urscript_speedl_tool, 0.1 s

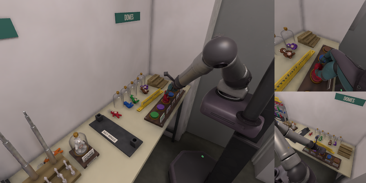R 225 542 848, -38 89 25, 49 -4 87, 9, tips 15 29 124, 16 62 125, 6 43 73, -10 40 65, -21 39 58. Base. Camera 1499, 0 54 84, 100 0 0

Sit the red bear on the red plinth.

speedl(in_tool([-0.016, -0.002, 0.016, 0.00, 0.00, 0.00]), a=5)
rq_move(235)
set_thumb([0.000, 0.000, 0.000])
set_index([0.000, 0.000, 0.000])
set_middle([0.000, 0.000, 0.000])
set_ring([0.000, 0.000, 0.000])
set_little([0.000, 0.000, 0.000])
set_base([0.000, 0.000, 0.00])
